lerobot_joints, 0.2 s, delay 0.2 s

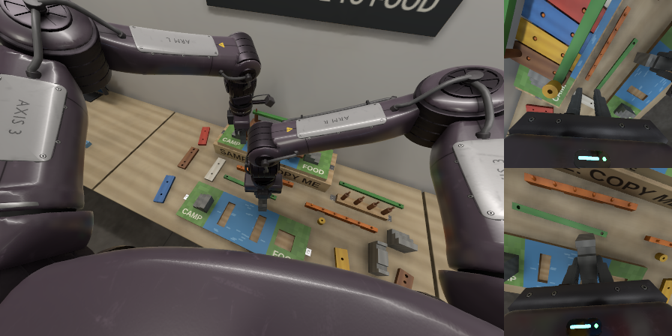R joints 99 8 -112 107 -71 -1 3, 382 6 110, 7 -4 -100, 7 -100 4, 30. L joints 113 17 -120 81 -70 25 -107, 553 101 205, 0 0 -100, -98 -18 0, 21. Torso joints 758. Base. Head 8 56. Camera 127 11 657, 55 7 -83, 13 -99 0
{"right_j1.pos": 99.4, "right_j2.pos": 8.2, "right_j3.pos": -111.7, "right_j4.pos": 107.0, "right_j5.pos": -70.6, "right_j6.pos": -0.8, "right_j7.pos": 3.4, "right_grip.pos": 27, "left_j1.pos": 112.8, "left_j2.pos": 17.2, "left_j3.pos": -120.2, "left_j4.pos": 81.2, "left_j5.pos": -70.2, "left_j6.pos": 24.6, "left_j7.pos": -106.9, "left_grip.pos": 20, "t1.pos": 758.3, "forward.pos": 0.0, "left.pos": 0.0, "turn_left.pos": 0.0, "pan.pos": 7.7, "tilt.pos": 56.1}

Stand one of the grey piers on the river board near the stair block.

{"right_j1.pos": 95.0, "right_j2.pos": -9.8, "right_j3.pos": -110.5, "right_j4.pos": 94.5, "right_j5.pos": -69.1, "right_j6.pos": 2.1, "right_j7.pos": 24.9, "right_grip.pos": 0, "left_j1.pos": 111.7, "left_j2.pos": 17.2, "left_j3.pos": -120.5, "left_j4.pos": 81.2, "left_j5.pos": -69.2, "left_j6.pos": 23.7, "left_j7.pos": -106.7, "left_grip.pos": 20, "t1.pos": 757.5, "forward.pos": 0.0, "left.pos": 0.1, "turn_left.pos": 0.0, "pan.pos": 7.7, "tilt.pos": 56.1}
